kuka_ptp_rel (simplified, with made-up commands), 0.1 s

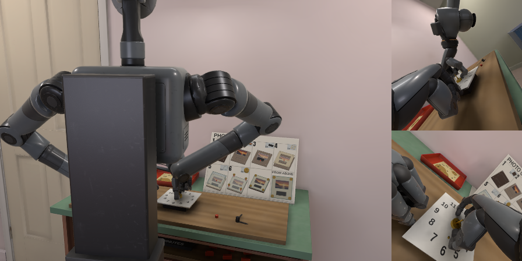R joints 59 46 -111 123 8 -81 126, 405 -64 874, 0 0 -100, 99 -17 0, 19, tips 17 22 108, 26 71 109, 6 43 71, -13 41 62. L joints 26 62 -85 108 27 23 9, 378 35 873, 16 -60 -79, -20 76 -62, 0, tips 23 -43 81, 23 -47 124, 6 -44 75, -13 -40 66. Torso joints 774. Base. Camera -789 -277 1406, 97 12 -21, 13 -99 1

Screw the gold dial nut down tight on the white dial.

R: PTP_REL {A1 2.48, A2 3.11, A3 -2.72, A4 -0.47, A5 -4.57, A6 10.70, A7 -6.34}
R: GRIP(19.0)
L: PTP_REL {A1 0.00, A2 0.11, A3 0.07, A4 0.21, A5 0.01, A6 -0.12, A7 0.01}
SET_torso({t1 -0.9})
